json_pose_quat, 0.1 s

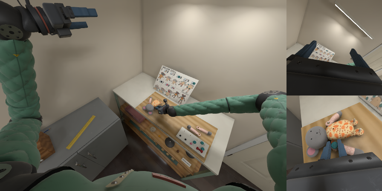R 726 -92 849, 61 50 -61, 63 -77 0, 21. L 579 248 1558, 76 -64 -7, -58 -73 37, 110. Base. Camera 144 7 1619, 69 5 -72, 7 -100 0
{"right": {"position": [0.726, -0.092, 0.849], "rotation": [0.150, -0.846, -0.302, -0.413], "gripper": 0.021}, "left": {"position": [0.579, 0.248, 1.558], "rotation": [0.351, 0.723, -0.114, 0.584], "gripper": 0.110}, "base": [0.000, 0.000, 0.000]}

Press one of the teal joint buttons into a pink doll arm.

{"right": {"gripper": 0.000}, "left": {"rotation": [0.350, 0.723, -0.115, 0.585]}}
